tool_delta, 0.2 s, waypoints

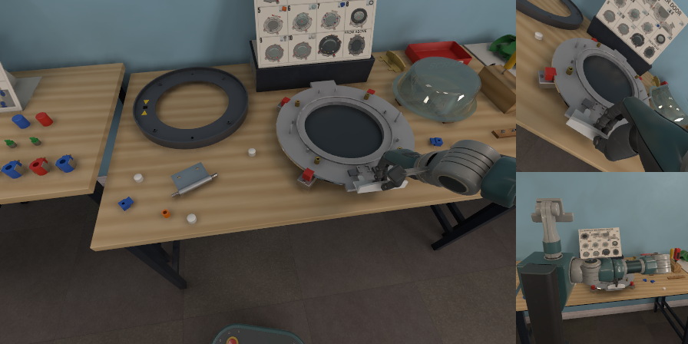R 314 543 342, -1 100 -4, -12 4 99, 2, tips 15 38 124, 23 55 125, 6 55 125, -10 42 56, -22 42 51. Base. Camera 1441, 0 82 57, 100 0 0

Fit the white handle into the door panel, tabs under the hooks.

R501499501500500500498t501515494i498492497m500493497r500500500l500500500
